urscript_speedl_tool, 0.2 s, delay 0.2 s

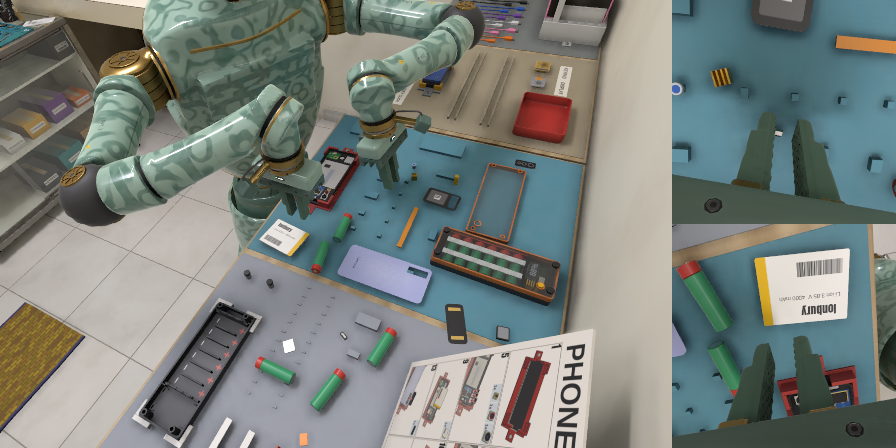R -119 538 480, 0 100 2, -90 0 44, 17. L 66 580 586, 18 97 -13, -56 -1 -83, 15. Base. Camera 610, -7 77 63, 100 9 0

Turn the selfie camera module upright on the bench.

speedl(in_tool([0.000, 0.000, 0.000, 0.00, 0.00, 0.00]), a=5) # right
rq_move(216) # right
speedl(in_tool([-0.003, 0.001, -0.019, 0.03, 0.99, 0.03]), a=5) # left
rq_move(219) # left
set_base([0.000, 0.000, 0.00])
